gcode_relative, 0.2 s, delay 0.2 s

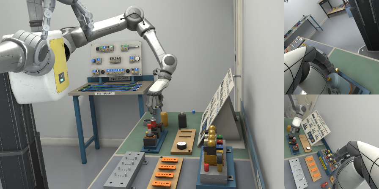R 265 -423 522, 0 0 -100, 94 34 0, 104, tips 9 -10 133, 25 112 135, 7 113 135, -11 113 131. L 522 58 127, 1 -3 -100, 66 75 -1, 33, tips 14 -23 135, 25 -73 135, 7 -73 135, -12 -47 60. Base. Camera 464 -1282 535, 0 97 -24, 100 -2 -8

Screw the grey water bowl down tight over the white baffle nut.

T1 G91 G1 X-0.2 Y-0.7 Z-0.2
T2 G91 G1 X0.4 Y-0.6 Z0.7 A0.1 B-0.3 C-24.2 S18.0
T2 M100 (thumb) 0.1 0.1 -1.0
T2 M100 (index) 0.3 0.9 -0.4
